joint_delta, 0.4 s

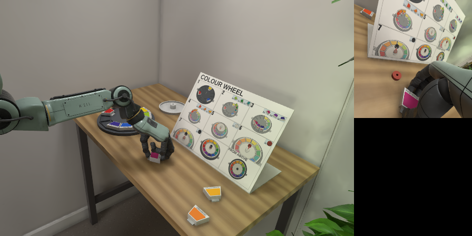R joints 0 -3 93 -27 -63 48, 541 -67 23, 0 0 -100, 75 -66 0, 36, tips 20 26 149, 31 81 150, 8 81 149, -14 49 78. Torso joints 843. Base. Camera 82 -741 615, 56 68 -47, 79 -61 5

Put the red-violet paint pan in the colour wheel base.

R500498523505481489484t501516497i499491498m500492498r500500495 B500500500
